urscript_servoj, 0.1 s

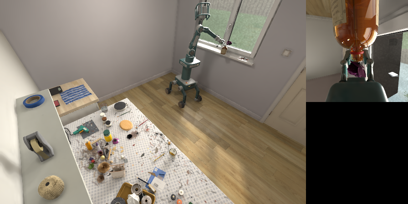R joints -73 8 113 -84 34 103, 286 496 360, 73 49 -48, -56 83 -2, 27. Base. Camera 1890 -1652 1210, -68 34 -65, 45 89 0
servoj([-1.2765, 0.1412, 1.9778, -1.4661, 0.5918, 1.8049])
rq_move(155)
set_base([0.000, 0.000, 0.0000])

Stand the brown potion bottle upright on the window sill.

servoj([-1.2814, 0.1711, 1.9386, -1.4516, 0.5970, 1.7898])
rq_move(254)
